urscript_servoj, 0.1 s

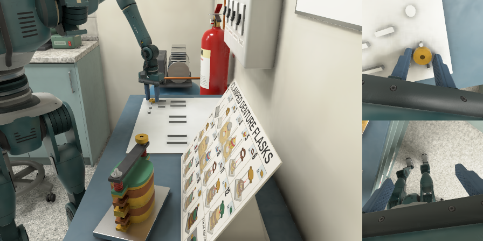R joints 119 47 -94 114 -65 97 -112, 378 -176 1225, 0 0 -100, 0 -100 0, 110. L joints 64 128 -131 110 -92 27 -94, 6 549 869, 2 -1 -100, -94 -35 -1, 38. Torso joints 502. Base. Camera 1038 -150 1347, -69 58 -43, 65 76 0
servoj([2.0803, 0.8233, -1.6484, 1.9856, -1.1325, 1.7012, -1.9629]) # right
rq_move(0) # right
servoj([1.1212, 2.2373, -2.2809, 1.9189, -1.6088, 0.4660, -1.6375]) # left
rq_move(166) # left
set_torso([0.502])
set_base([0.000, 0.000, 0.0000])

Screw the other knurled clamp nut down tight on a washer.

servoj([1.1207, 2.2382, -2.2800, 1.9199, -1.6092, 0.4662, -1.6372]) # left
rq_move(255) # left
set_base([0.000, 0.000, 0.0002])
